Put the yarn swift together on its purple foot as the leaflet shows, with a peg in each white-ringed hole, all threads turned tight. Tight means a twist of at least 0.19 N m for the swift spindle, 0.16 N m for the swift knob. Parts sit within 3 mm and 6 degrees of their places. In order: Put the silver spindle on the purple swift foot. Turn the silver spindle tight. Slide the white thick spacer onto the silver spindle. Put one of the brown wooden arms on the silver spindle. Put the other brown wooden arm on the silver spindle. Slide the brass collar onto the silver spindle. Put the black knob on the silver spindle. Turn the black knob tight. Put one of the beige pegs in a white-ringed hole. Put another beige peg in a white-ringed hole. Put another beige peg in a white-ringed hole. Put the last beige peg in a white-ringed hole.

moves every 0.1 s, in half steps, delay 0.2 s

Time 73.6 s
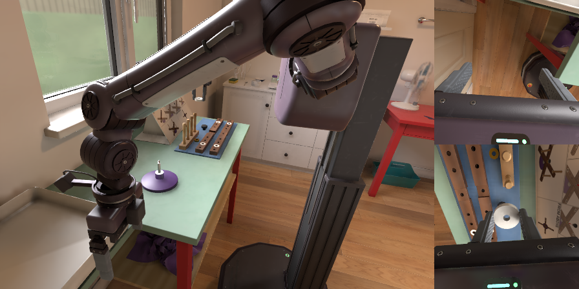C527 R485597559500600500403500525040e556512567 L462609341500600500517500599110e522497324

R477494401e442478470
R477496401
R477498401
R477500401
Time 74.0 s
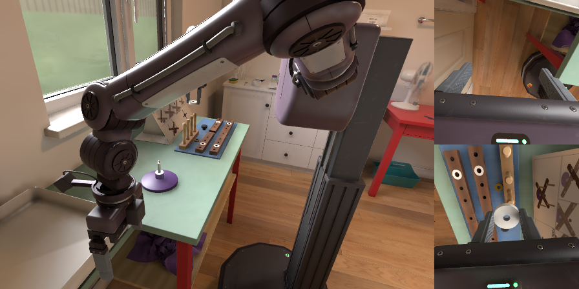C527 R478595534500600500403500525040e543506560 L462609341500600500517500599110e522497324

R477500401e436484451
R478500402e439472442
R476498403
R476498403
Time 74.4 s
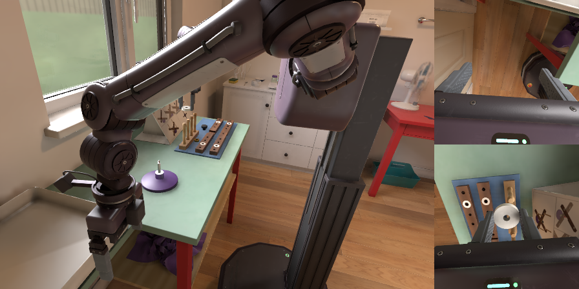C527 R473595511500600500403500525040e530502550 L462609341500600500517500599110e523497324

R478500402
R478502402
R478502402e449504423
R476502403e454500416
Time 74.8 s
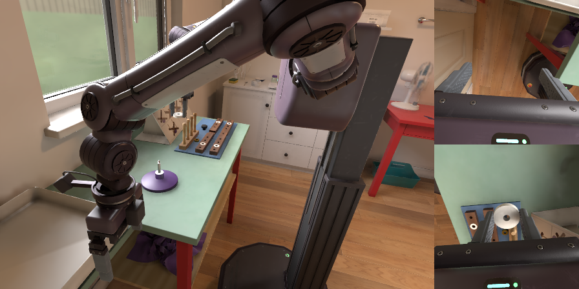C527 R468595492500600500403500525040e520502540 L462609341500600500517500599110e523497324

R477504405
R478506407
R479510409
R482520418
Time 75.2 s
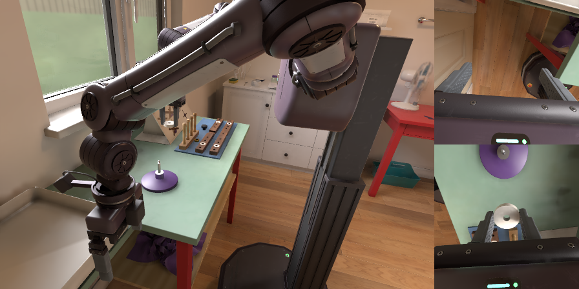C527 R462596470500600500403500525040e510503522 L462609341500600500517500599110e523497324

R486526433
R491530459
R499530485
R502518499
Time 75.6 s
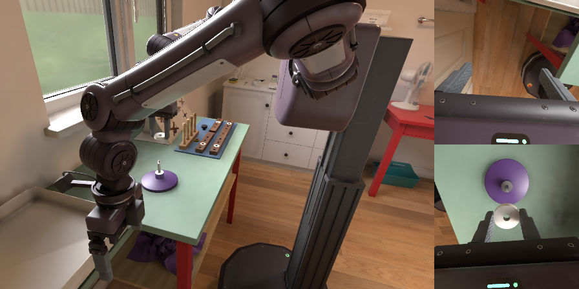C527 R458601449500600500403500525040e504509503 L462609341500600500517500599110e523497324

hold
hold
hold
hold
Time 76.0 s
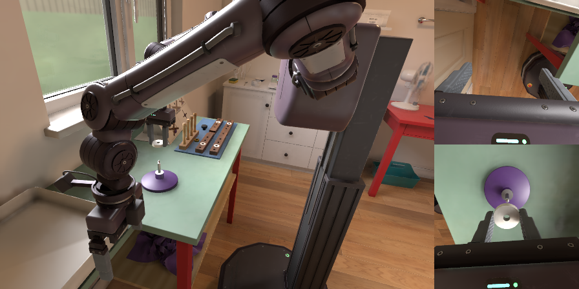C527 R457605449500600500403500525040e504511502 L462609341500600500517500599110e523497324

hold
R503498505
hold
hold
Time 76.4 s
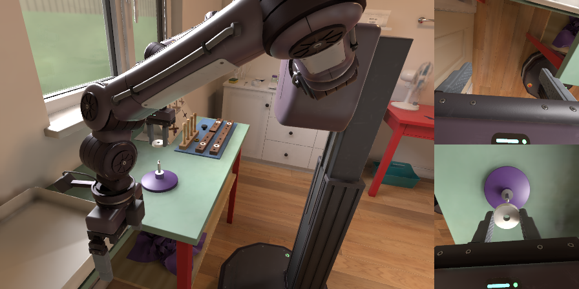C527 R457605449500600500403500525040e504511502 L462609341500600500517500599110e523497324

hold
R504516503
R504534503
R503544501
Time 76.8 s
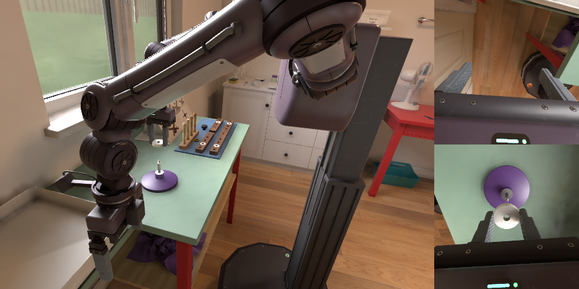C527 R457605449500600500403500525040e504512502 L462609341500600500517500599110e523497324

R501548502
R503548501e497526479
R503544501
R503536501
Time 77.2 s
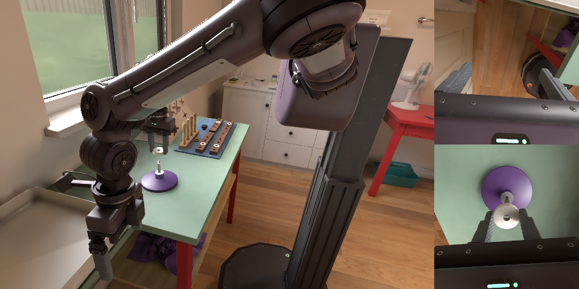C527 R457616449500600500403500525040e503517500 L462609341500600500517500599110e523497324

R504528503
R504520503
R503514501
R503506501
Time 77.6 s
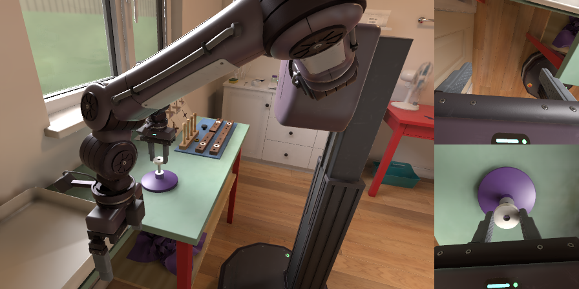C527 R457624449500600500403500525040e503522499 L462609341500600500517500599110e523497324

hold
hold
R504518503
R504536503
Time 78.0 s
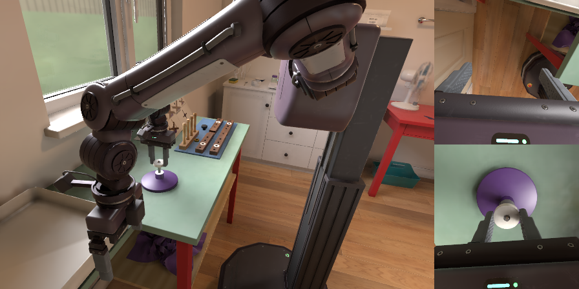C527 R457625449500600500403500525040e502522499 L462609341500600500517500599110e523497324

R504538503
R504532503500500500516
R503516501
R503504501
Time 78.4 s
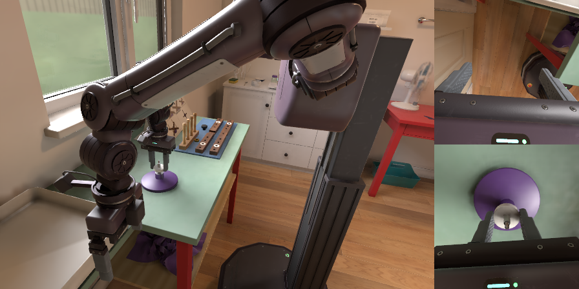C527 R457632449500600500403500525040e503527497 L462609341500600500517500599110e523497324

hold
hold
hold
hold
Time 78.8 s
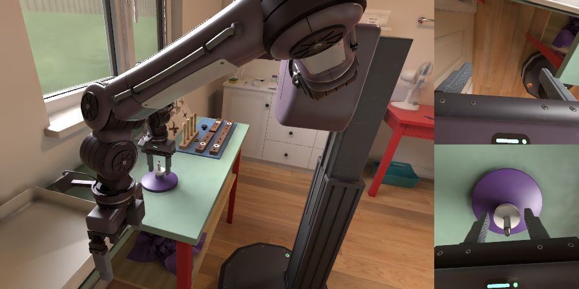C527 R457634449500600500403500525056e503528496 L462609341500600500517500599110e523497324

hold
R504480503
R504458503
R508438507
R515426515e501448527
R529428532
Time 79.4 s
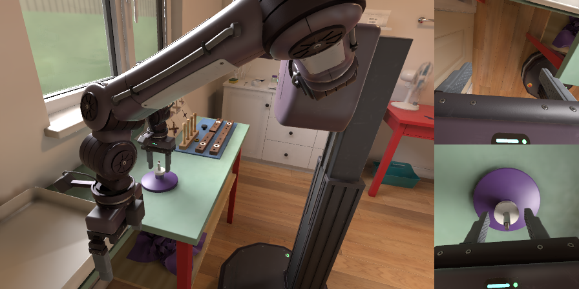C527 R457628449500600500403500525056e503523500 L462609341500600500517500599110e523497324

R545442548
R559466566
R565486576500500500497
R563498582
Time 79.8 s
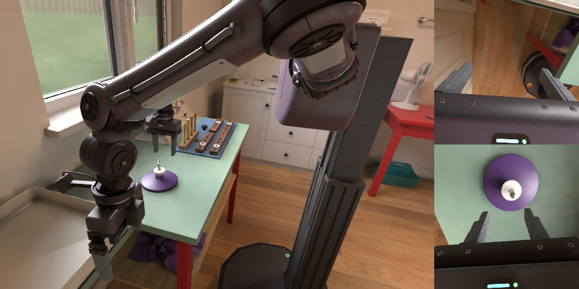C527 R465614457499600500403499525056e506513515 L462609341500600500517500599110e523497324

R560500584e537490580
R556502585e541490575
R554502589e548494574
R550502591e554498573
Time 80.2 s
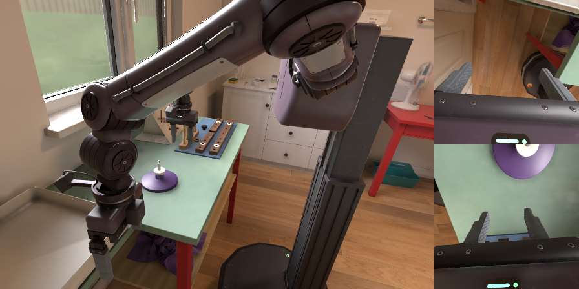C527 R476613473499600500403499525053e512511530 L462609341500600500517500599110e523497324

R547500593e562494571
R545502594
R542502593500500500497
R541502596
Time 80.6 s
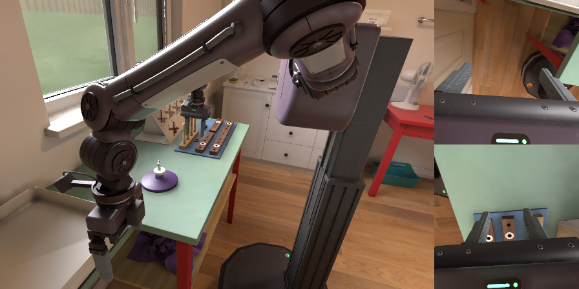C527 R488614496499600500403499525053e529510552 L462609341500600500517500599110e523497324

R539500595e583520555
R535502597
R532502599
R528502601
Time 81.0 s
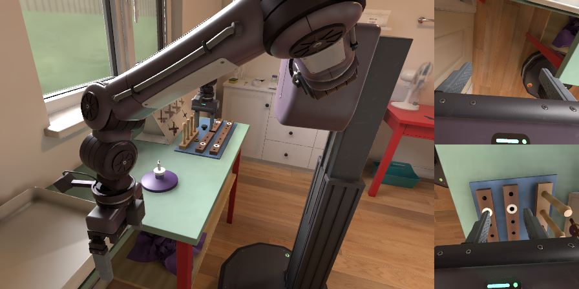C527 R497614517499600500403499525053e548513565 L462609341500600500517500599110e522497324

R521502600502500499497
R515508597
R511518590
R506536570e516522505
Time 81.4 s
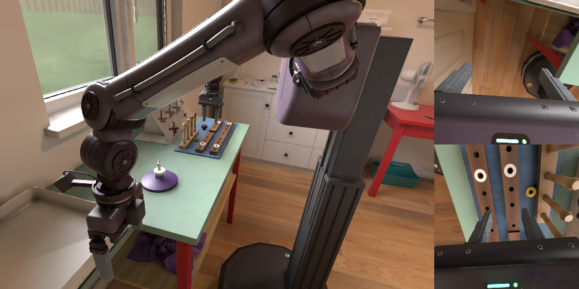C527 R502615540500600500403500525047e564517570 L462609341500600500517500599110e522497324

R503550546e499524503
R502548524
R501534506
R503518501
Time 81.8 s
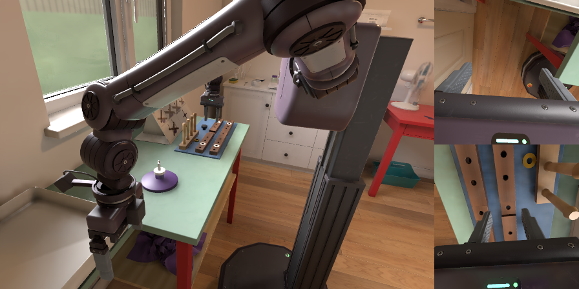C527 R503624553500600500403500525047e566521570 L462609341500600500517500599110e522497324

hold
hold
hold
hold
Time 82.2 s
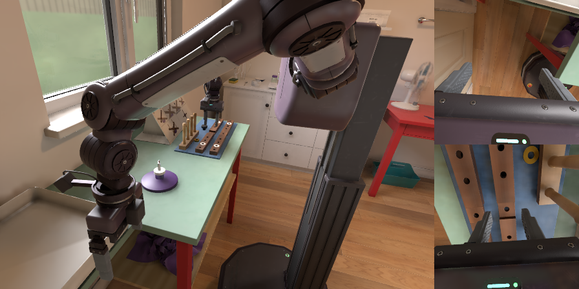C527 R503628554500600500403500525047e565522570 L462609341500600500517500599110e522497324

hold
R501498497
hold
hold
R502500499
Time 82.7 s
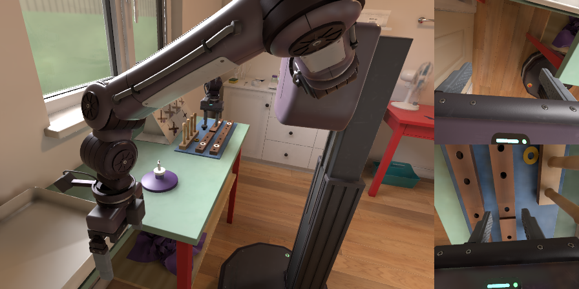C527 R502628553500600500403500525047e565522570 L462609341500600500517500599110e522497324

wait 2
R502520499
R504540498e484518495
R502548499
R502548499
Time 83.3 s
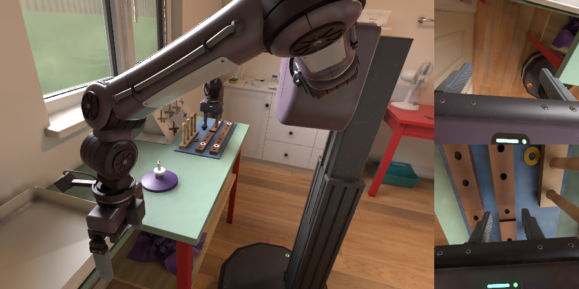C527 R502631553500600500403500525047e564522570 L462609341500600500517500599110e522497324

R503542501
R503532501
R502516499
R502504499
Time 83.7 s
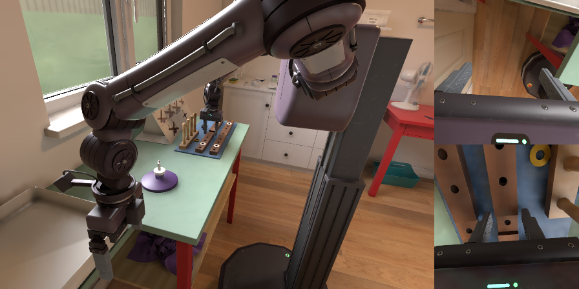C527 R503641553500600500403500525047e560526569 L462609341500600500517500599110e523498324

hold
R503498501500500500460
R501498502500500500460
R500498500500500500460
R502498499498500501460
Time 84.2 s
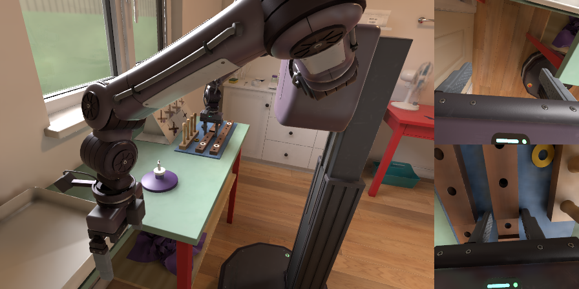C527 R503643553500600500403500525047e559527569 L462609341500600500517500599110e523498324

R502498499498500501490
R502498499500500500490
R502498499500500500490
hold
hold
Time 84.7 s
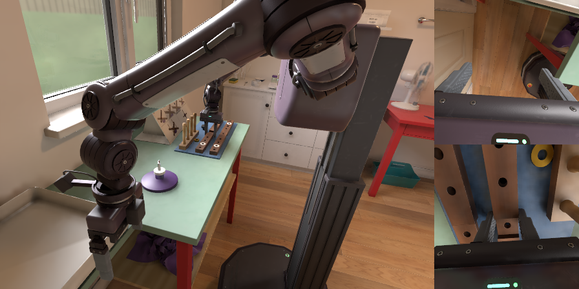C527 R502643553500600500403500525036e559527569 L462609341500600500517500599110e523498324

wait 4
R502480499
R501458497
R499440489
R495432475
R485440449
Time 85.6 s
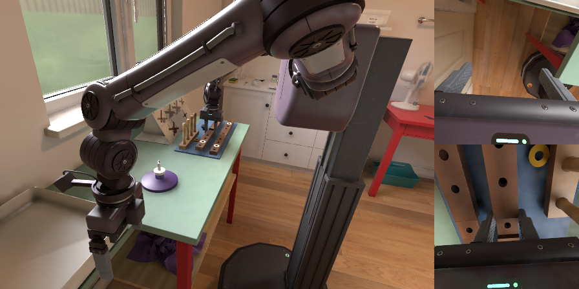C527 R502637553500600500403500525036e563525570 L462609341500600500517500599110e523498324

R479454425
R473466410e442490486
R471472402500500500500e431490479
R472476399e426490474
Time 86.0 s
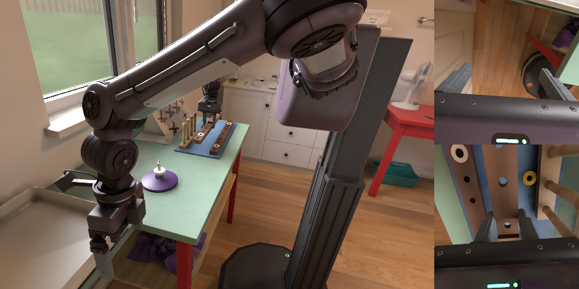C527 R499625540500600500403500525036e557523568 L462609341500600500517500599110e522497324

R475478400e422490465
R473476401
R473474401
R473476401
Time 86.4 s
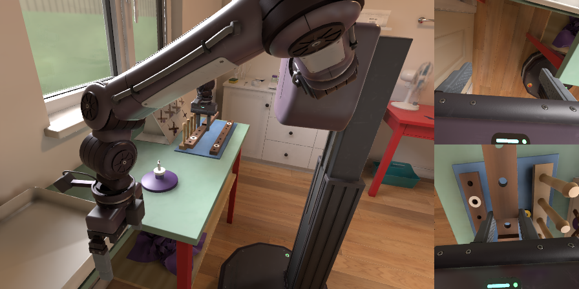C527 R493620520500600500403500526036e544521563 L462609341500600500517500599110e522497324

R471478402
R473476401e427482433
R474476403e429468425
R472476404e435460415
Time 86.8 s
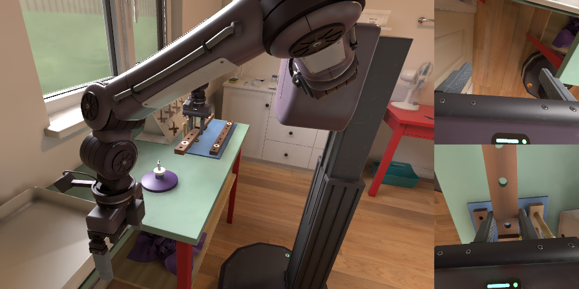C527 R486615497500600500403500525036e528521552 L462609341500600500517500599110e522497324

R472476404e443470413
R472474404e452482412
R474476403e458476407
R474480407e466480409
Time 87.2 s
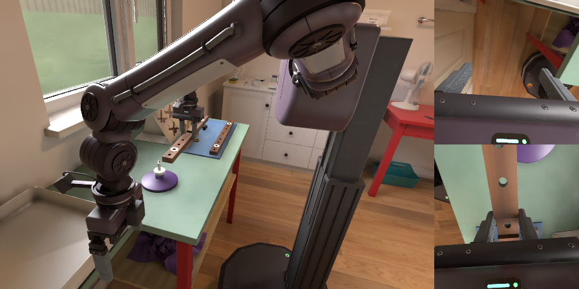C527 R479611475500600500403500525036e514513534 L462609341500600500517500599110e523497324

R473482410e472494412
R478492414e477508412
R481504424e482514418
R486516450e489520442
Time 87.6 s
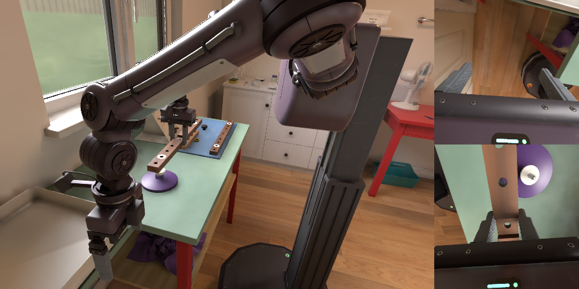C527 R473606453500600500403500525036e506510514 L462609341500600500517500599110e523497324

R496524480e494518473
R501516497
hold
hold
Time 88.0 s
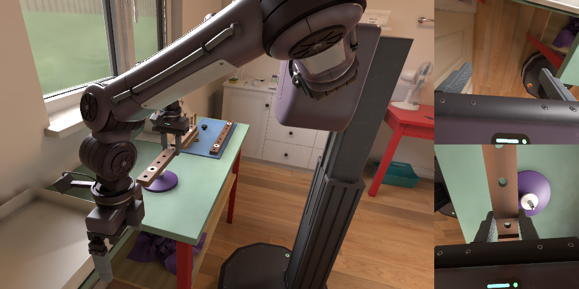C527 R469610441500600500403500525036e503513502 L462609341500600500517500599110e523497324

hold
hold
hold
hold
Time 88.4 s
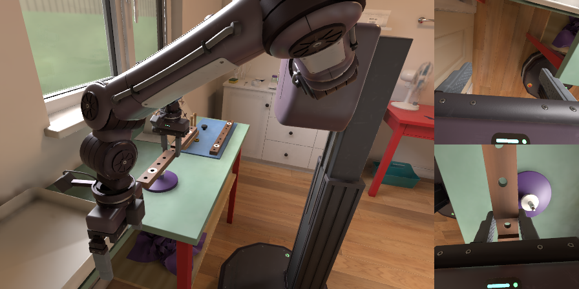C527 R470611441500600500403500525036e503513502 L462609341500600500517500599110e523497324

R503498505
hold
hold
hold
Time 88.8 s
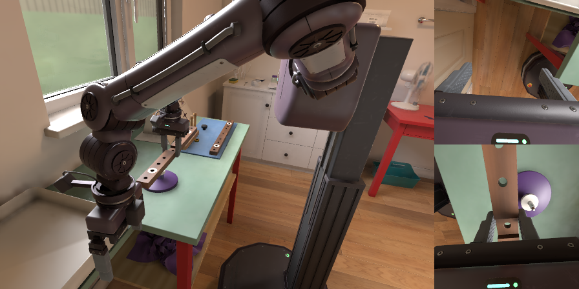C527 R469611442500600500403500525036e503513502 L462609341500600500517500599110e523497324

R483500507
R462502514
R448508517500502500500
R445516516
R464530513
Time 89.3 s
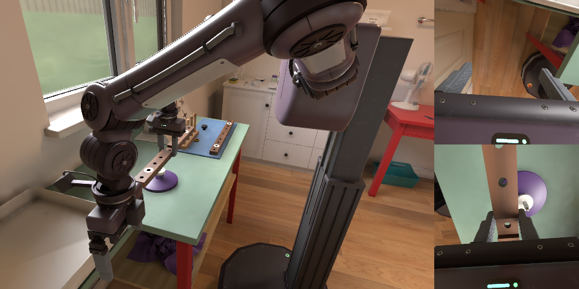C527 R465611443500600500403500525036e503514501 L462609341500600500517500599110e523497324

R487542505
R499540503
R503532501
R504524503
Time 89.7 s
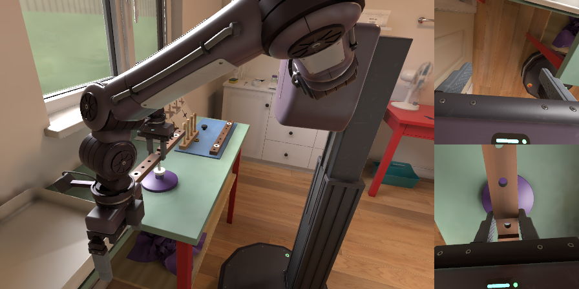C527 R456619445500600500403500526036e502520496 L462609341500600500517500599110e523497324

R504516503
hold
R503500501
hold
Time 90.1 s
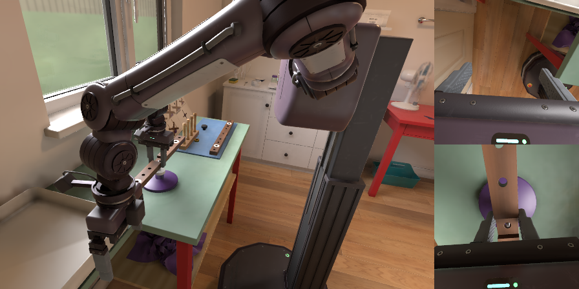C527 R456625445500600500403500526036e502523495 L462609341500600500517500599110e523497324

hold
R504510503
R504524503
R504526503
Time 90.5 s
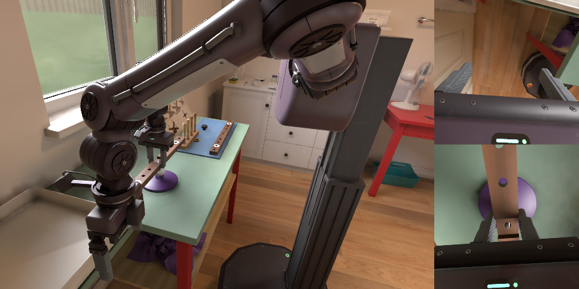C527 R456626445500600500403500526036e502524495 L462609341500600500517500599110e523497324

R504522503500500500511
hold
R503500501
hold
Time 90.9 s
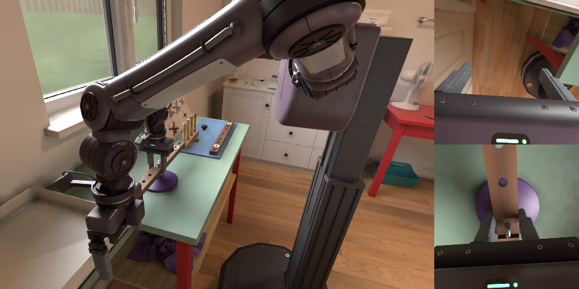C527 R456631445500600500403500526036e503527494 L462609341500600500517500599110e523497324

R504498503
hold
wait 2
R504482503e500486496
R504460503
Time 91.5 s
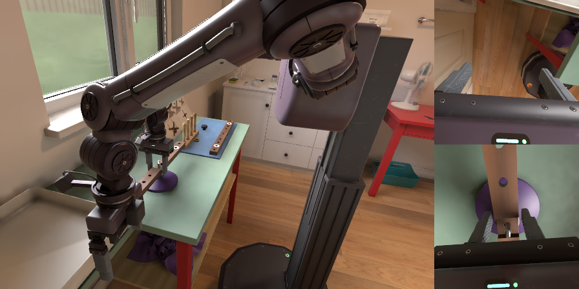C527 R456631445500600500403500526047e503527494 L462609341500600500517500599110e523497324

R508438510
R516428521
R529436544
R543454565
